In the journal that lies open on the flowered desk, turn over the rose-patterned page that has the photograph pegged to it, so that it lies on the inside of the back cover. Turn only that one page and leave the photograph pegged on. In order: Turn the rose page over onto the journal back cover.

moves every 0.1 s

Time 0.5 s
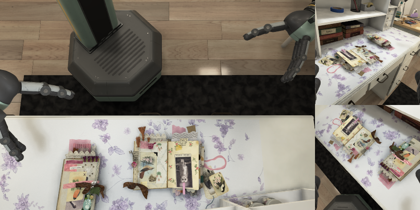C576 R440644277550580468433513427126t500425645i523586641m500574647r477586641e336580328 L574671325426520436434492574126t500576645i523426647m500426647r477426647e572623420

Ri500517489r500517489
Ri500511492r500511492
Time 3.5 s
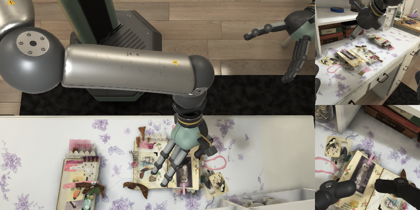C576 R523693256508578438416472454022t500477628i523602629m500517629r477602629e452600290 L574672325426520436434492574126t500576645i523426647m500426647r477426647e572623420

R516524493498502502500t500501501m500504502
R514523493498502503500
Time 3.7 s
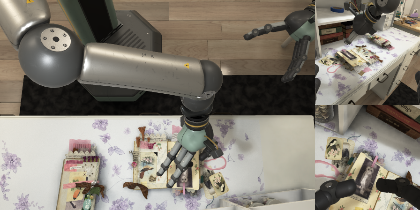C576 R526697256506577437416470455023t500477629i523601630m500518630r477601630e458604294 L574672325426520436434492574126t500576645i523426647m500426647r477426647e572623420

R511522493498502502500i500502498r500502498
R509521494498502502500
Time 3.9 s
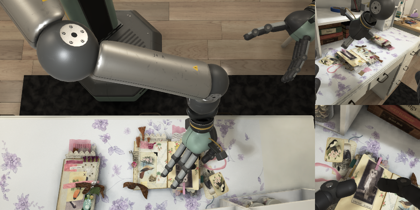C576 R529702254503576435416467458024t500478629i523601631m500520630r477601631e463608298 L574672325426520436434492574126t500576645i523426647m500426647r477426647e572623420

R506520494498502502500
R505519495
